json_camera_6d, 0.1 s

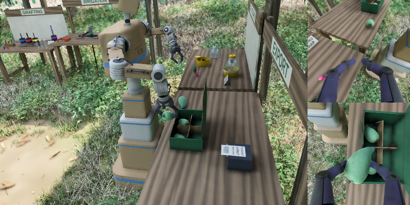R 82 72 1397, 19 66 73, 96 2 -27, 53, tips 0 -35 146, 0 35 146. L 209 -342 2074, 23 93 -28, -97 19 -17, 14, tips 0 15 146, 0 -15 147. Base. Camera 921, -9 -87 -49
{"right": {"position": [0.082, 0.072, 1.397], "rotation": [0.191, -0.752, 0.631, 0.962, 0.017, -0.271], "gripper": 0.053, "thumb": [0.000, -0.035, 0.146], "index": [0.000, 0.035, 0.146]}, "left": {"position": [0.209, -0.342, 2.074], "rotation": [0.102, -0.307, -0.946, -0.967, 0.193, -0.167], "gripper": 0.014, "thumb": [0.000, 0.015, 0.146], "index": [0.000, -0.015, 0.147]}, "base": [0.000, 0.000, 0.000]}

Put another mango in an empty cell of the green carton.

{"right": {"position": [0.111, 0.060, 1.402], "rotation": [0.042, -0.719, 0.694, 0.989, -0.067, -0.130], "gripper": 0.038, "thumb": [0.000, -0.023, 0.144], "index": [0.000, 0.016, 0.142]}, "left": {"position": [0.209, -0.342, 2.075], "rotation": [0.102, -0.309, -0.946, -0.967, 0.192, -0.167], "gripper": 0.014, "thumb": [0.000, 0.015, 0.146], "index": [0.000, -0.016, 0.147]}, "base": [0.000, 0.000, 0.000]}
